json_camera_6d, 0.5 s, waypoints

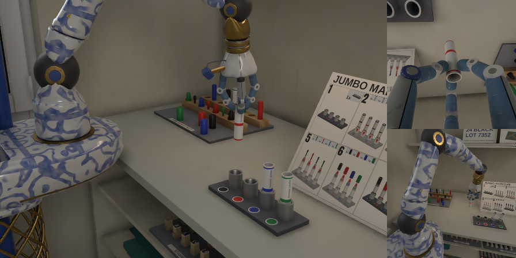R 117 -57 1149, 9 87 48, -5 -48 88, 17, tips 0 -14 146, 15 9 146, -16 9 145. Base. Camera 522, -1 -94 -34
{"arm": {"position": [0.117, -0.057, 1.149], "rotation": [-0.995, 0.099, -0.003, -0.050, -0.476, 0.878], "gripper": 0.017, "thumb": [0.000, -0.014, 0.146], "index": [0.015, 0.009, 0.146], "middle": [-0.016, 0.009, 0.145]}, "base": [0.000, 0.000, 0.000]}

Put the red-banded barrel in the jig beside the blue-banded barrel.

{"arm": {"position": [0.132, 0.019, 1.021], "rotation": [-0.995, 0.097, 0.005, -0.041, -0.469, 0.882], "gripper": 0.002, "thumb": [0.000, -0.004, 0.141], "index": [0.003, 0.002, 0.139], "middle": [-0.004, 0.002, 0.139]}, "base": [0.000, 0.000, 0.000]}
